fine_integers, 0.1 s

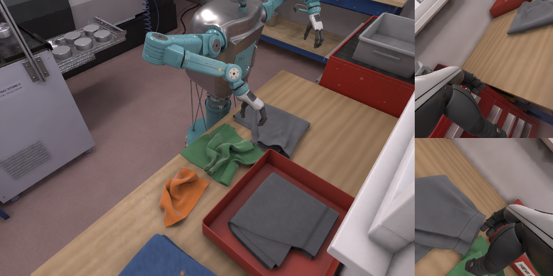R 414 -347 127, 0 0 -100, 99 11 0, 61, tips 15 9 124, 21 85 125, 4 85 125. L 373 332 182, 0 0 -100, -86 52 0, 83, tips 15 3 125, 21 -96 126, 4 -96 125. Base. Camera 748 -1087 867, -41 54 -74, 79 61 0
41357,-34661,12739,20920,23435,80,6087,1466,885,12431,2131,8464,12534,361,8479,12495,37258,33230,18248,15422,-27354,-32,8343,1506,284,12468,2111,-9564,12551,394,-9554,12541,0,0,0

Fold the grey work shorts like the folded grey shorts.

43179,-33953,9393,20816,23316,310,5927,1464,985,12432,2125,8434,12534,365,8459,12500,37231,33244,18257,15423,-27353,-29,8287,1513,278,12471,2108,-9567,12551,398,-9568,12542,-11,6,-2
